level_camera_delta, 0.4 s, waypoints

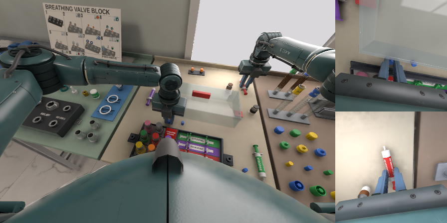R 374 441 509, 2 100 0, 99 -2 -13, 16. L 6 444 302, 0 100 -1, 97 0 -25, 11. Base. Head 0 52. Camera 1311, 0 79 62, 100 0 0

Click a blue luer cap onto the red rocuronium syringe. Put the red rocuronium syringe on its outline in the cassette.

R498481499500500500484 L500484501500501501489 B500500500 E500499
